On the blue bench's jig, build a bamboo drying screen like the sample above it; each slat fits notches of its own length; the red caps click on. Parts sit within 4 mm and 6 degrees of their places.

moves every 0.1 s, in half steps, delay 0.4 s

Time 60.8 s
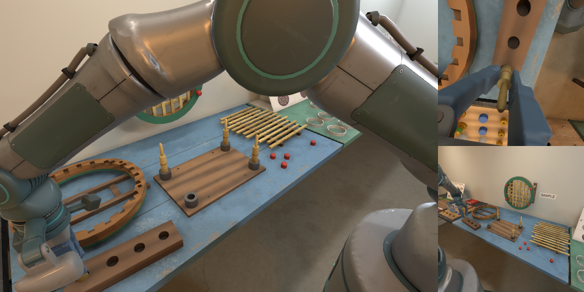C533 R428613309500600500555500417021e512504308

hold
R504496498
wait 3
R503484499
R503470499
R503458499
R505452503
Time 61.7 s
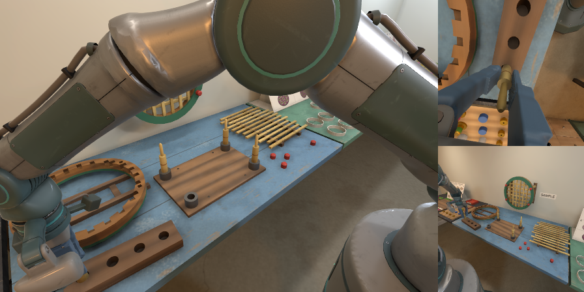C533 R428613309500600500555500417020e512504308

R521448519
R539448539
R561452561
R576460578
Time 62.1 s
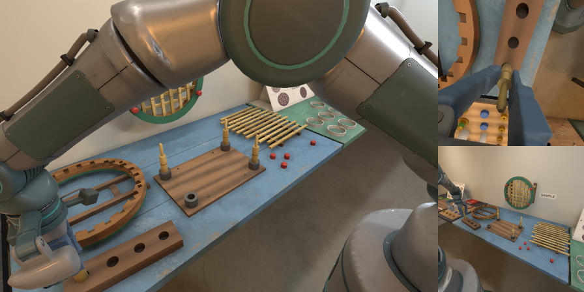C533 R428608309500600500555500417020e514501308

R583468585
R585476586
R582482587
R584486588
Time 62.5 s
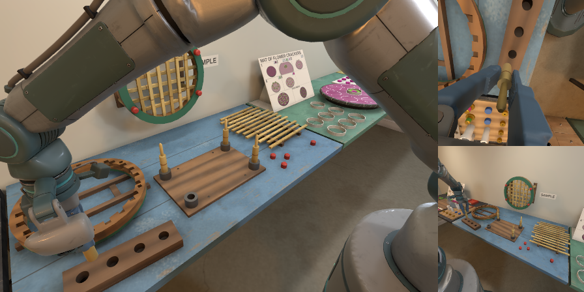C533 R435598317500600500555500417020e521492311

R585492589
R584498588
R583506585
R577514579
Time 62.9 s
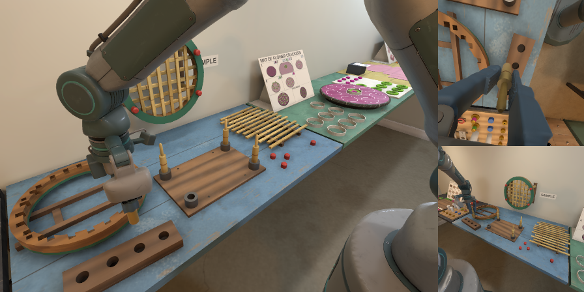C533 R451593334500600499555500417020e534480320

R559526560
R539534539
R520534518
R508526505
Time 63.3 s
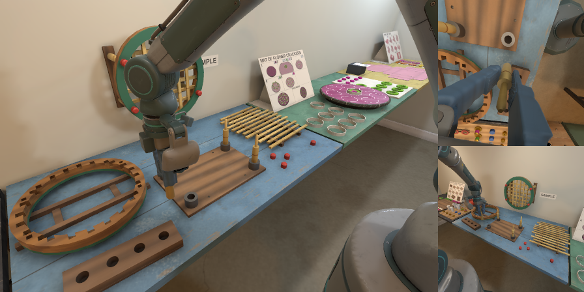C533 R470593355500600499555500417020e544475327

R503512499
hold
hold
R503502499
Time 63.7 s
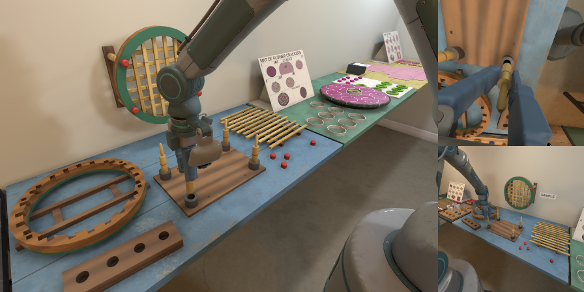C533 R479600365500600500555500417020e545475332

R502508501
R502512501
R503514499
R504514498
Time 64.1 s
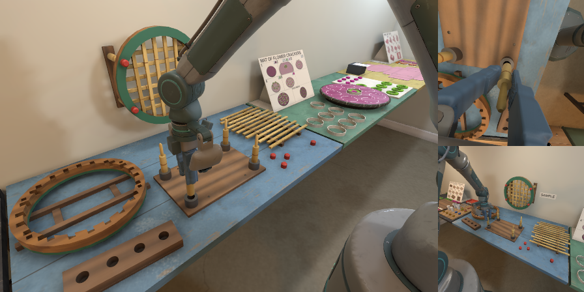C533 R479602365500600500555500417020e544476333

R503514499
R501516498
R503520499
R503520499
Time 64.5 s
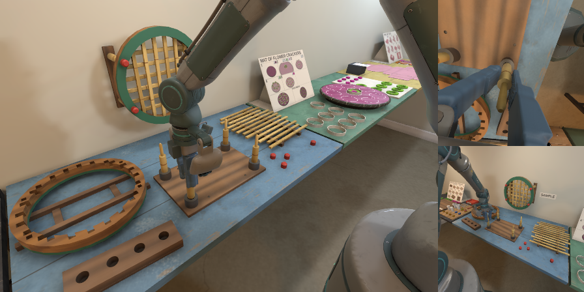C533 R479605365500600500555500417020e543477334

R503518499
R503510499
hold
hold
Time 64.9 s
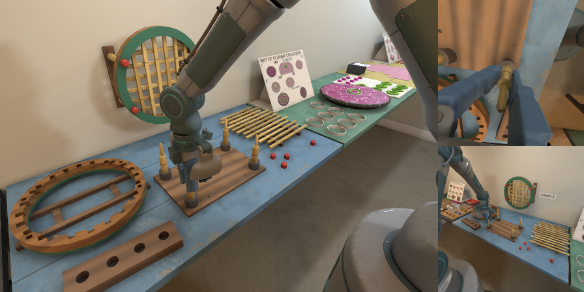C533 R479609365500600500555500417020e541479334

hold
R501498498499500502515
hold
hold
hold
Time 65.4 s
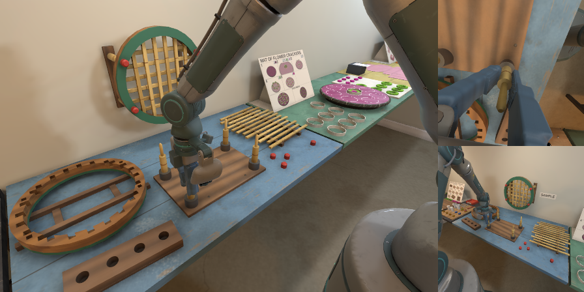C533 R479612365500600500555500417020e539480335

hold
hold
R504494498
R506492494
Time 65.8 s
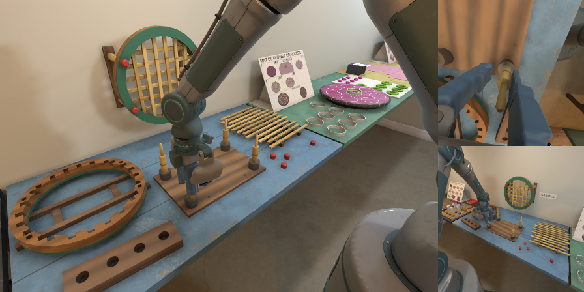C533 R479612365500600500555500417036e540480335

R506484494
R504470498
R503454499
R503444499
R503438499
R502436501
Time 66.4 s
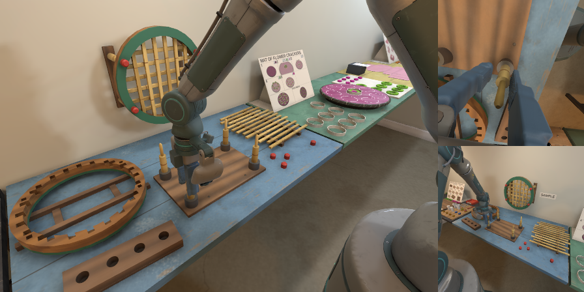C533 R479611364500600500555500417035e540479335

R498436499500498500500
R494438498502494501500
R474448495505486503500
R449466490508472506500
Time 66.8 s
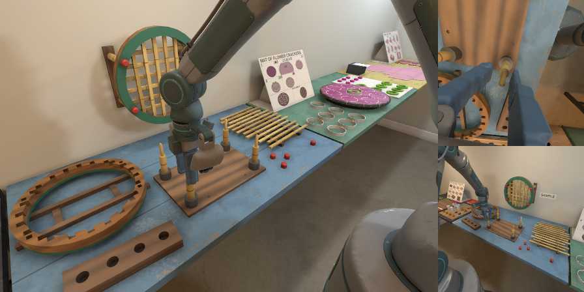C533 R479600364500600500555500417035e546475332

R427488484511458508500
R413504483513448513500
R408516482511446517510
R411526483510446518500
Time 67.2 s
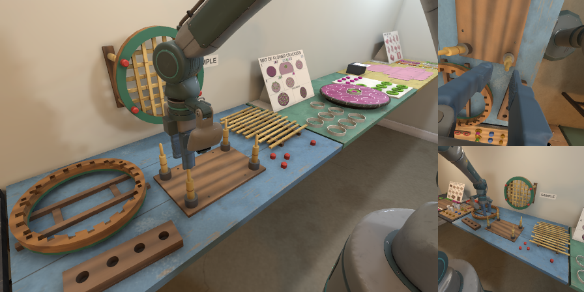C533 R477587364498600501559502420036e550471329

R420534484508452516500
R435538484506462515500
R457536490503476512500
R482530496500490506500
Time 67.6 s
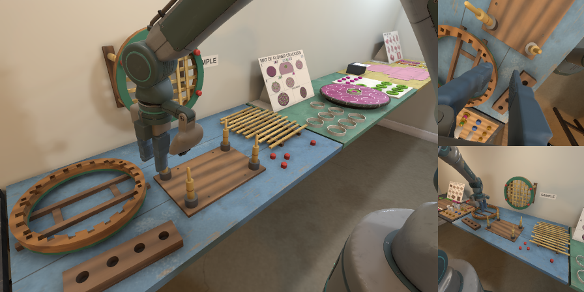C533 R458588360488599508583514446036e543475327

R498518499
R502506499501500502500
hold
R504498499
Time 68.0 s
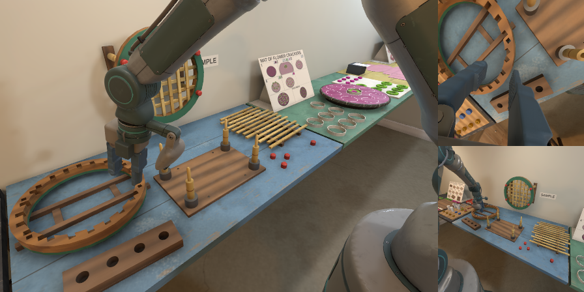C533 R445595357478597507593523471046e535481327

hold
R502502499
R501512498
R501530496
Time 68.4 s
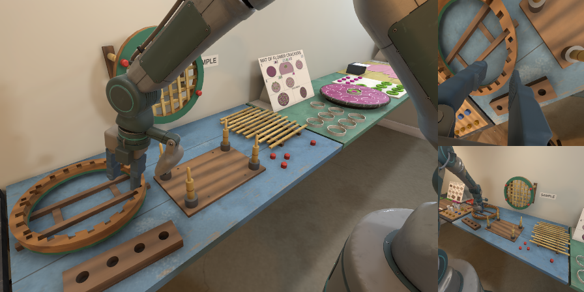C533 R443599357476597507593525473046e533483328

R498550494
R498562494
R501562498
R502552499
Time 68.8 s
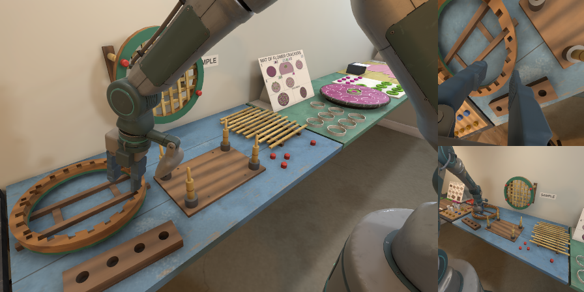C533 R443601357476597507593525473046e533483328

R500540500
R496530501
R496522501
R498514501
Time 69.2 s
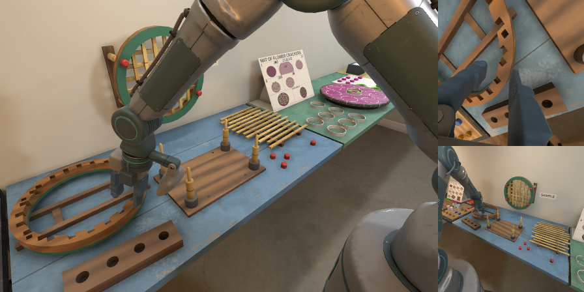C533 R442615356476597507593525473046e527489329

hold
hold
R502496499500500500460
R502496499500500500460
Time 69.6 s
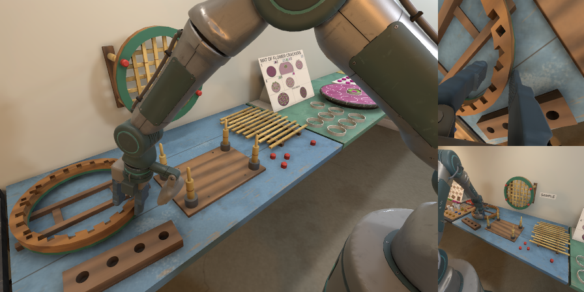C533 R441621356476597507593525473046e524494330

R502498499500500500460
R502496499500500500460
R502496499500500500490
R502496499501500502490
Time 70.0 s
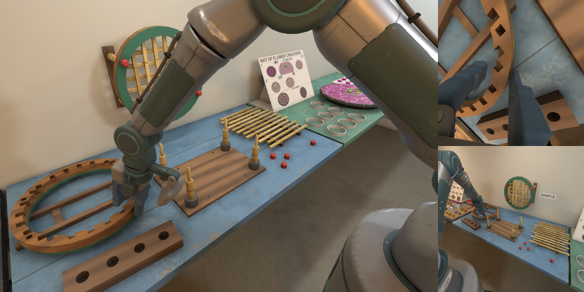C533 R441622356476597507593525473046e523494331

R502496499501500502490
R502492499
R502486499
R502474499
R500462500
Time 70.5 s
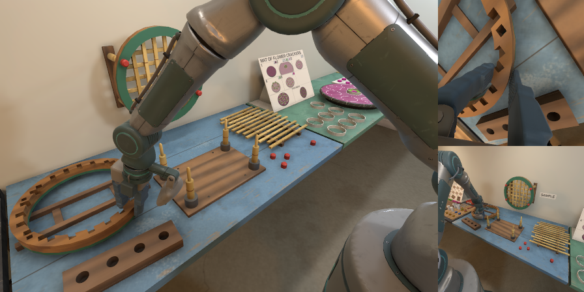C533 R441622356477597507593524473032e523494331

R500458500
R502460499502500506500
R502474499
hold
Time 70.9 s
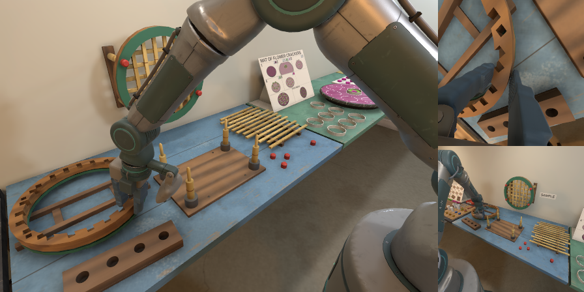C533 R441619356478597506594522473032e523494330

hold
R500494500502500506500
hold
R502486499
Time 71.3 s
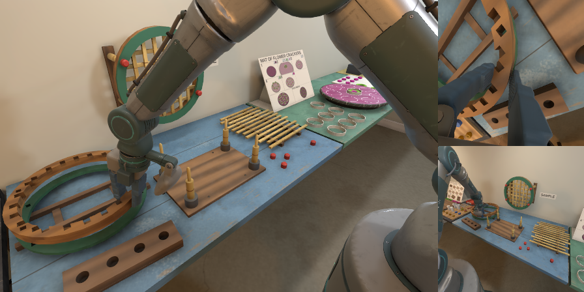C533 R441613356478597506593523473032e526490329

R504472499502500506500
R508450500
R518424497
R532406497
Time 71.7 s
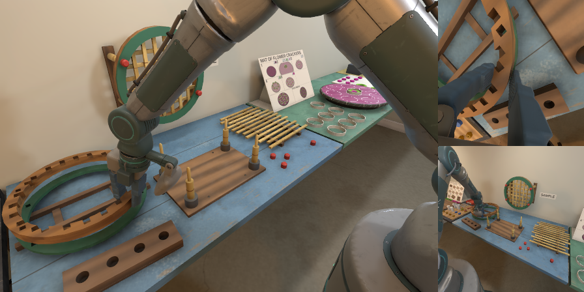C533 R441613356477597507593524473032e526490329

R553400495
R572408497
R587418499
R599432502
